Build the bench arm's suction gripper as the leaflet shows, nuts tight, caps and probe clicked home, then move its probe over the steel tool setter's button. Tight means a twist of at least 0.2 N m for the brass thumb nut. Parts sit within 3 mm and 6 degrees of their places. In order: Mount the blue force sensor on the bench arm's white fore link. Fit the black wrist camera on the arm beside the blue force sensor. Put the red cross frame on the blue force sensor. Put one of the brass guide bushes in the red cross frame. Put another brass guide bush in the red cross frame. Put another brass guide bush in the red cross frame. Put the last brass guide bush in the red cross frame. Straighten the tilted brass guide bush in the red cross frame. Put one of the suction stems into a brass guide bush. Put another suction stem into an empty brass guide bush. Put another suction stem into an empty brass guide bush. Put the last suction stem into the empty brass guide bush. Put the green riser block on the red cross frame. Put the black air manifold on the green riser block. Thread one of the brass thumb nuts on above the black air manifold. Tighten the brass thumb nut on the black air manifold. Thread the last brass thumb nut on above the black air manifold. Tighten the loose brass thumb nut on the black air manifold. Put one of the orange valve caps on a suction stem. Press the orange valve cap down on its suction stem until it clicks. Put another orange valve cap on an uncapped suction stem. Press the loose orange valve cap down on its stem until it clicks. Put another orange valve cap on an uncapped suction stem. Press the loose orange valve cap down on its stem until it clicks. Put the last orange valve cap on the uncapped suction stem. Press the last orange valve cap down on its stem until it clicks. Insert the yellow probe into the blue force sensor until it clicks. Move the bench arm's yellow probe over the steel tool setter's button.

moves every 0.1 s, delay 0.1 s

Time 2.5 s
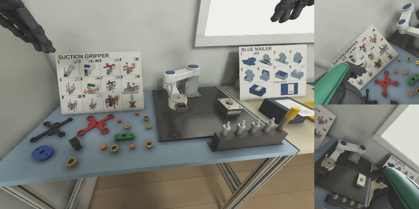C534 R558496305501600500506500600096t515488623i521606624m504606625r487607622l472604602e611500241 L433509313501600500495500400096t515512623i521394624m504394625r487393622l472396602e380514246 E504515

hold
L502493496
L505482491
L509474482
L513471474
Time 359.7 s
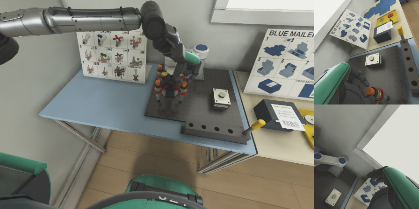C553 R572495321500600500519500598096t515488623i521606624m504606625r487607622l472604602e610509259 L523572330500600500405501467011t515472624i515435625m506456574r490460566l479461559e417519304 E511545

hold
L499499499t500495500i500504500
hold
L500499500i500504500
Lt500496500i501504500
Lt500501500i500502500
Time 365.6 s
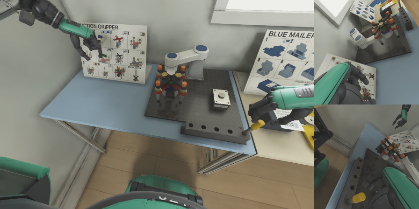C553 R581582295499600500406499535034t515522624i524571625m506572625r490540566l478539560e627532209 L430566366500600501404500472021t515478624i515428626m506457574r490460566l478461560e387528282 E511545

R500510500t500503500i500496500m500496500
R500507499t500503500i500496500m500496500
Rt500503500i500496500m500496500
R500501500t500503500i500496500m500496500
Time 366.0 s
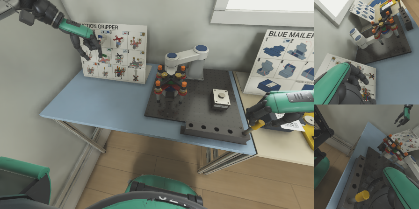C553 R581586295499600500406499535026t516526624i524566625m506567625r490540566l478539560e627532209 L430566366500600501404500472021t515478624i515428626m506457574r490460566l478461560e387528282 E511545

Rt499503500i500496500m500496500
Rt499504500i500496500m500496500
Rt500504500i500496500m500496500
Rt500504500i500496500m500496500
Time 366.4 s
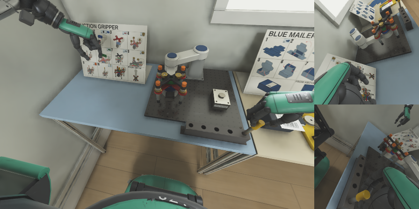C553 R581586295499600500406499535017t515529624i524562625m506562625r490540566l478539560e627532209 L430566366500600501404500472021t515478624i515428626m506457574r490460566l478461560e387528282 E511545

Rt500499500i500499500m500496500
Ri500501500m500496500
Rt500504499i499498499m500500499
Rt501512498i499495499m500498499r500500498l501501498
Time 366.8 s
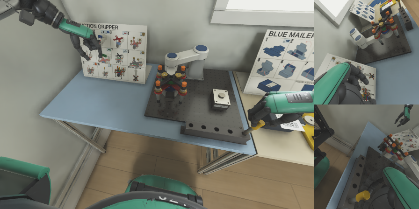C553 R581586295499600500406499535016t515529624i524561625m506558625r490540566l478539560e627532209 L430566366500600501404500472021t515478624i515428626m506457574r490460566l478461560e387528282 E511545

R500498500t501511498m500499499r500500497
R500490500i499495499m500497499l501501497
R500479500t501510497i499493498m500495498r500500497
R500466500t501511496i499492497m500494497r500500497l501500498
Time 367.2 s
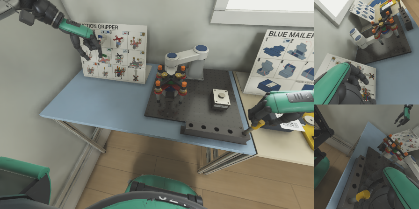C553 R581584295499600500406499535013t515532624i524561626m506560625r490540564l479540557e627532209 L430566366500600501404500472021t515478624i515428626m506457574r490460566l478461560e387528282 E511545

R498456502t501512496r500500497l500500498
R488455509499499500500t501514496i498492497m500494497r500500497l500500498
R477458517499497500500t502516495i498492497m499494497r500500497l500500498
R470463524500496500500l500501498
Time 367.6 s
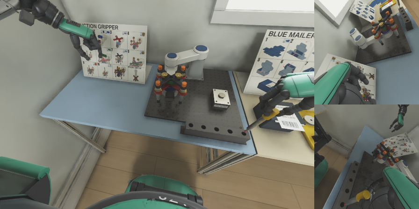C553 R579569296499600500406500535012t515532624i524559625m506559625r490540561l479540555e627532212 L430566366500600501404500472021t515478624i515428626m506457574r490460566l478461560e387528283 E511545

R467466527500496500500m499493497r500501497l500501498
R465467527500496500500i498491497l500501498e491504555
R465468527500496500500
R464469527501497500500
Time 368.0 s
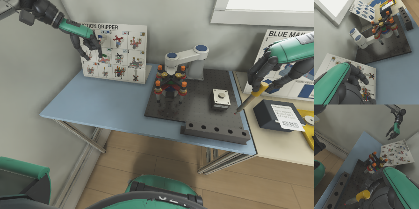C553 R566554307499600499404500529012t515532624i524560625m505558624r490541557l478541552e625536233 L430566366500600501404500472021t515478624i515428626m506457574r490460566l478461560e387528282 E511545

R463470527501497500500m500494498r499501499l500501499
R462472527501497500500
R461474527500497500500e473486543
R459477527501497500500r500502499e470483540
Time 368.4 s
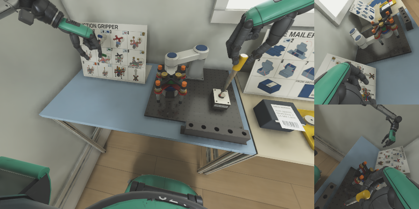C553 R548540319500600499403500524012t515532624i524560625m505558625r490542556l478542551e613531260 L430566366500600501404500472021t515478624i515428626m506457574r490460566l478461560e387528282 E511545

R458479526
R457482526501498500500
R456484527
R456488526501499500500
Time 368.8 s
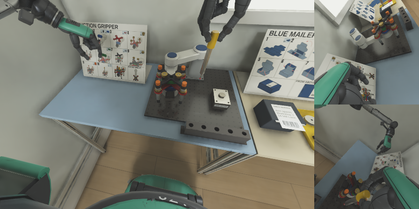C553 R530531331500600499402500520012t515532624i524560625m505558625r490543555l478542551e598525275 L430565366500600501404500472021t515478624i515428626m506457574r490460566l478461560e387528282 E511545

R459494525501499500500e464487521
R467506520
R476516515502499501500
R488521508
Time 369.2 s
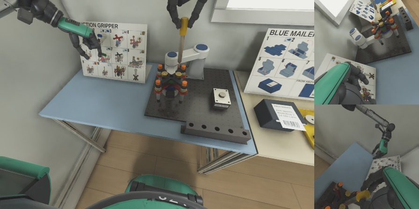C553 R515529339500600499402501519012t515532624i524560625m505558625r490543555l478542551e587520281 L430565366500600500404500472021t515478624i515428626m506457574r490460566l478461560e387528282 E511545

R496520502
R500512500
hold
hold
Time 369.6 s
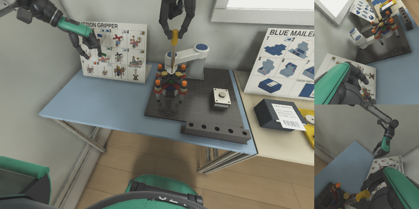C553 R512537341499600500402499518012t515532624i524560625m505558625r490543555l478542551e585525282 L430565366500600501404500472021t515478624i515428626m506457574r490460566l478461560e387528282 E511545

hold
R500504499499500500500
R500508498498500500500
R500511498
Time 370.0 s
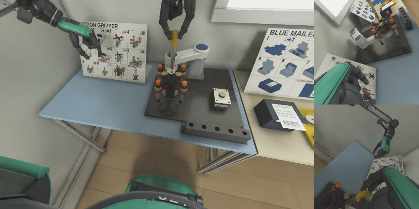C553 R512538341499600499402500518012t515532624i524560625m505558625r490543555l478542551e586526282 L430565366500600501404500472021t515478624i515428626m506457574r490460566l478461560e387528282 E511545

R500512499
R500513500
R500512500
R500510499
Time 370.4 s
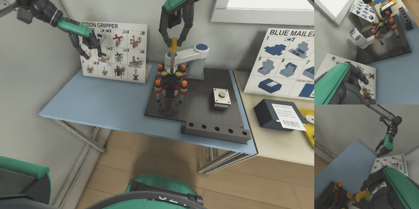C553 R511543341499600499402500518012t515532624i524560625m505558625r490543555l478542551e587529282 L430565366500600501404500472021t515478624i515428626m506457574r490460566l478461560e387528282 E511545

R501508500
R500507500
R500507500
R500508499e503501498
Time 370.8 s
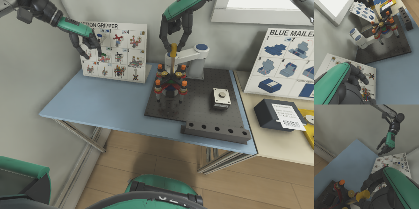C553 R511547341499600499402500518012t515532624i524560625m505558625r490543555l478542551e588531282 L430565366500600501404500472021t515478624i515428626m506457574r490460566l478461560e387528282 E511545

R500509499
R500509499
R500509500
R500505500
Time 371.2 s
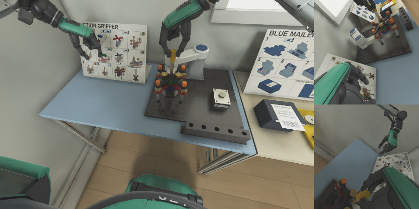C553 R512551341499600499402500518012t515532624i524560625m505558625r490543555l478542551e589532281 L430565366500600501404500472021t515478624i515428626m506457574r490460566l478461560e387528282 E511545

hold
R501501500499500500500
hold
hold
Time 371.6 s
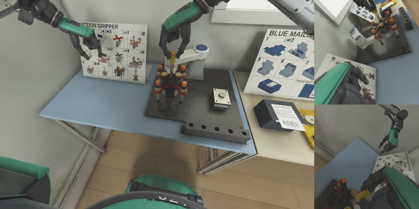C553 R512552341499600498402500519012t515532624i524560625m505558625r490543555l478542551e589532281 L430565366500600501404500472021t515478624i515428626m506457574r490460566l478461560e387528282 E511545

Rt501512497i499492498m500496498
Rt500504499i500497499m500499499
R500498500t500499500i500501500m500501500
R500494500t500499500i500502500m500501500
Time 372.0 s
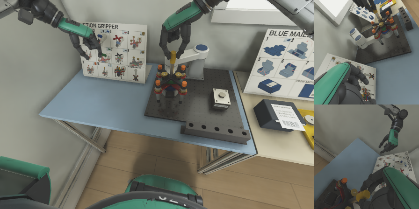C553 R512552341499600498402500518013t515531624i524560625m505559625r490543555l478542551e588532281 L430565366500600501404500472021t515478624i515428626m506457574r490460566l478461560e387528282 E511545

R500489500501500500500t500498500i499502500m500502500
R499486501t500498500i500502500m500502500
R499487501t500495500i500505500m500506500r500499501l500499501
R500490500t500497500m500506500r500499502
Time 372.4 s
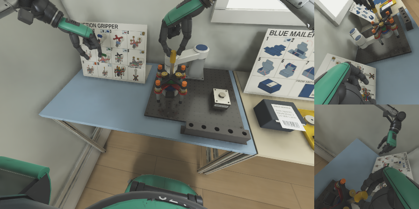C553 R511548341499600499402500519018t514529624i524563626m505561625r490543555l478542551e587530282 L430565366500600501404500472021t515478624i515428626m506457574r490460566l478461560e387528282 E511545

Rr500498506l501498505
Rt501500500m501502501r500499504l501499504
Rr500498507l501499506
Rr500499505
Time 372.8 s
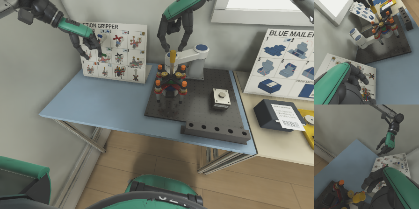C553 R512546341499600499402500518026t515526624i524567626m506567625r490541561l478540555e587530282 L430565366500600501404500472021t515478624i515428626m506457574r490460566l478461560e387528282 E511545

Rt500503500i500496500m500497500r500499505l500499504
R500498500t500505500i500494500m500494500r500500502
R500497500501500500500i500494500
Rt500504500i500494500m500494500
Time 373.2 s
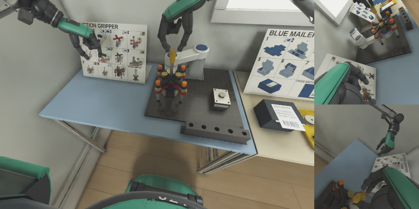C553 R512546341499600499402500518018t515530624i524563626m506563626r490540566l478539560e587529282 L430565366500600501404500472021t515478624i515428626m506457574r490460566l478461560e387528282 E511545

Rt500504500i500494500m500494500
R500500500t500504500i500494499m500494499
Rt500504500i500493499m500494499
R500501500t500504500i500494500m500494500
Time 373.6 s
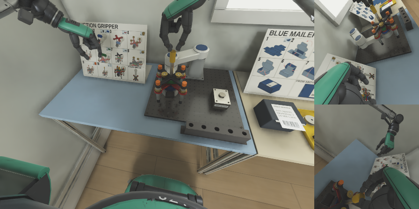C553 R512546342499600500402500518006t515534624i524555625m506556625r490540566l478539560e587529282 L430565366500600501404500472021t515478624i515428626m506457574r490460566l478461560e387528282 E511545

R500502499t500504500
R500504499t500504500m500497500
R500506499t500505500
R500509500t500505500
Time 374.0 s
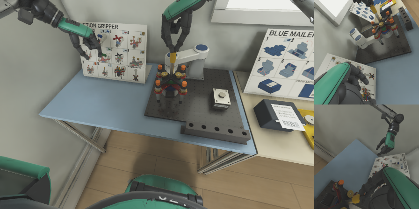C553 R512546341499600500402499518000t515538624i524551626m506550625r490540566l478539560e587530282 L430565366500600501404500472021t515478624i515428626m506457574r490460566l478461560e387528282 E511545

R500511500t500503499i499497499m500499500
R500512500t500506497i499495498m500497498r500501498l501501498
R500513500m500497499r500500497
R501516500r500500497l501500497
